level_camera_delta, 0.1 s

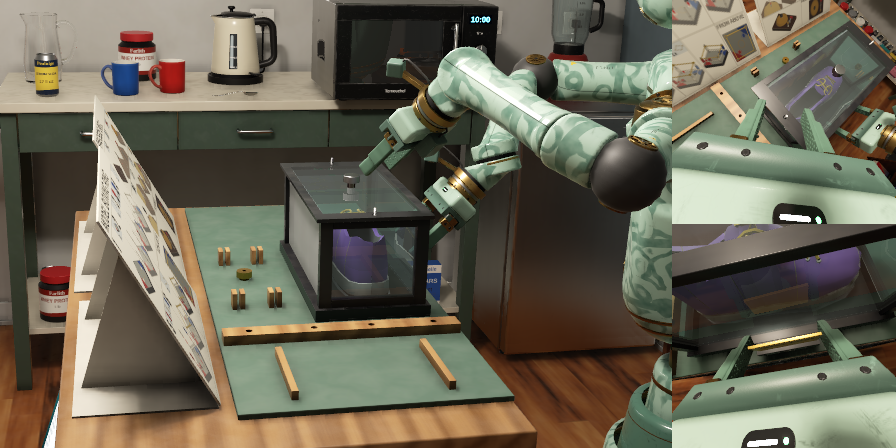R 147 567 1795, -70 71 -10, -20 -6 98, 89. L 78 378 1584, -54 71 45, 64 0 77, 50. Base. Camera 647, 1 29 96, 100 -3 0

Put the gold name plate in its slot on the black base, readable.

R493509500500500500490 L500499500 B500500500
